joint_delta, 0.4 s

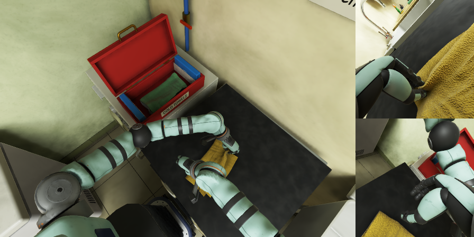R joints 98 35 -87 102 113 -46 0, 397 88 965, 0 0 -100, -7 100 0, 37, tips 13 15 105, 18 64 105, 3 64 106. L joints 66 24 -46 56 108 -68 -31, 605 22 873, 4 -13 -99, -25 96 -13, 4, tips 12 -21 104, 19 -34 103, 5 -40 105. Torso joints 251. Base. Camera 322 -23 1693, 24 37 -90, 75 -66 -7

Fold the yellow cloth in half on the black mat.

R500500500501500500501501t500501500m500500500 L475506524524511522473497t502485496i498504497m500507497 B500500500
